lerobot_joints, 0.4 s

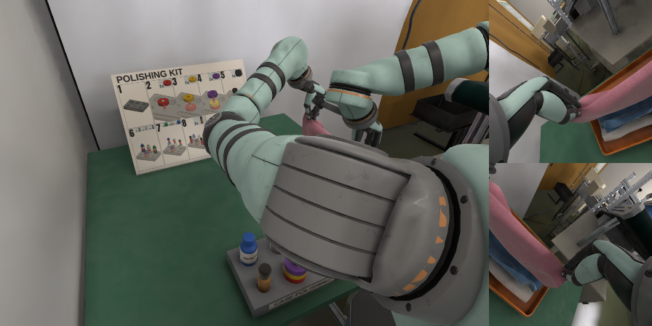R joints 118 6 -100 74 -125 117 -75, 460 76 169, 0 0 -100, 54 -84 0, 0, tips 13 35 103, 14 46 105, 4 44 104. L joints 66 40 -30 72 99 -89 5, 633 173 180, 0 0 -100, -64 77 -1, 0, tips 13 -31 104, 20 -41 105, 4 -42 104. Torso joints 243. Base. Camera -112 296 532, 81 8 -58, 9 -100 0
{"right_j1.pos": 118.5, "right_j2.pos": 6.3, "right_j3.pos": -100.3, "right_j4.pos": 74.5, "right_j5.pos": -125.5, "right_j6.pos": 117.4, "right_j7.pos": -74.7, "right_grip.pos": 0, "right_thumb_x.pos": 12.7, "right_thumb_y.pos": 34.8, "right_thumb_z.pos": 102.9, "right_index_x.pos": 14.1, "right_index_y.pos": 46.4, "right_index_z.pos": 105.1, "right_middle_x.pos": 3.7, "right_middle_y.pos": 43.8, "right_middle_z.pos": 103.7, "left_j1.pos": 65.6, "left_j2.pos": 40.4, "left_j3.pos": -29.6, "left_j4.pos": 71.6, "left_j5.pos": 98.7, "left_j6.pos": -89.0, "left_j7.pos": 5.1, "left_grip.pos": 0, "left_thumb_x.pos": 12.8, "left_thumb_y.pos": -30.6, "left_thumb_z.pos": 103.8, "left_index_x.pos": 20.3, "left_index_y.pos": -40.6, "left_index_z.pos": 104.7, "left_middle_x.pos": 4.2, "left_middle_y.pos": -41.8, "left_middle_z.pos": 103.6, "t1.pos": 243.3, "forward.pos": 0.0, "left.pos": 0.0, "turn_left.pos": 0.0}

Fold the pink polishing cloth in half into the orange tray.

{"right_j1.pos": 116.7, "right_j2.pos": 2.9, "right_j3.pos": -99.9, "right_j4.pos": 71.7, "right_j5.pos": -127.0, "right_j6.pos": 117.8, "right_j7.pos": -74.0, "right_grip.pos": 0, "right_thumb_x.pos": 14.9, "right_thumb_y.pos": 49.8, "right_thumb_z.pos": 96.5, "right_index_x.pos": 16.4, "right_index_y.pos": 32.9, "right_index_z.pos": 99.5, "right_middle_x.pos": 4.0, "right_middle_y.pos": 40.1, "right_middle_z.pos": 101.8, "left_j1.pos": 62.4, "left_j2.pos": 41.7, "left_j3.pos": -29.0, "left_j4.pos": 73.4, "left_j5.pos": 98.3, "left_j6.pos": -87.7, "left_j7.pos": 3.5, "left_grip.pos": 0, "left_thumb_x.pos": 15.2, "left_thumb_y.pos": -48.7, "left_thumb_z.pos": 96.2, "left_index_x.pos": 15.9, "left_index_y.pos": -28.8, "left_index_z.pos": 98.8, "left_middle_x.pos": 4.2, "left_middle_y.pos": -38.4, "left_middle_z.pos": 101.9, "t1.pos": 242.0, "forward.pos": 0.0, "left.pos": 0.0, "turn_left.pos": 0.0}
